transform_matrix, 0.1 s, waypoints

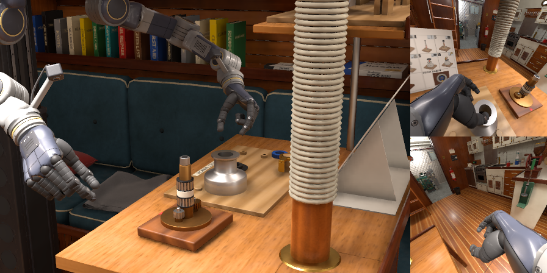R 518 -467 1084, 61 36 -71, 50 -87 -1, 20, tips 15 23 124, 15 71 125, 6 43 74, -10 41 66, -21 39 59. L 511 129 1028, -8 -68 -73, -99 13 -1, 32, tips 15 -14 124, 15 -79 125, 6 -44 74, -10 -40 66, -21 -39 60. Base. Camera 1083 -1165 1440, -43 85 -29, 89 45 -1
right matrix: 0.615 0.497 0.612 0.518 0.347 -0.868 0.356 -0.467 0.708 -0.007 -0.707 1.084; gripper: 0.020; thumb: 0.015 0.023 0.124; index: 0.015 0.071 0.125; middle: 0.006 0.043 0.074; ring: -0.010 0.041 0.066; little: -0.021 0.039 0.059
left matrix: -0.100 -0.992 -0.082 0.511 -0.720 0.129 -0.681 0.129 0.686 -0.009 -0.727 1.028; gripper: 0.032; thumb: 0.015 -0.014 0.124; index: 0.015 -0.079 0.125; middle: 0.006 -0.044 0.074; ring: -0.010 -0.040 0.066; little: -0.021 -0.039 0.060
base: 0.000 0.000 0.000

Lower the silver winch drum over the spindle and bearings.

right matrix: 0.612 0.504 0.610 0.519 0.354 -0.863 0.359 -0.468 0.708 -0.004 -0.707 1.084; gripper: 0.019; middle: 0.006 0.044 0.075; ring: -0.010 0.040 0.065; little: -0.021 0.039 0.060
left matrix: -0.101 -0.991 -0.086 0.508 -0.716 0.132 -0.686 0.144 0.691 -0.007 -0.723 1.010; ring: -0.010 -0.041 0.066
